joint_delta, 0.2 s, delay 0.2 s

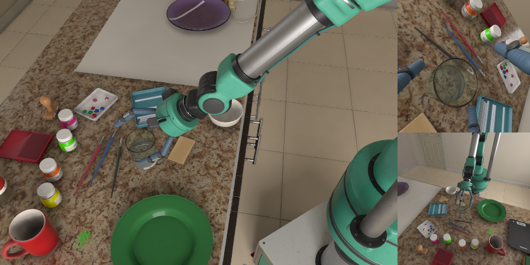R joints -54 2 32 107 0 -9 90, 488 624 110, 44 60 -67, 39 54 75, 128. Torso joints 149. Camera -124 759 864, 55 -31 -77, -50 -86 -2

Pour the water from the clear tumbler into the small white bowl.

R501524514488498473502501
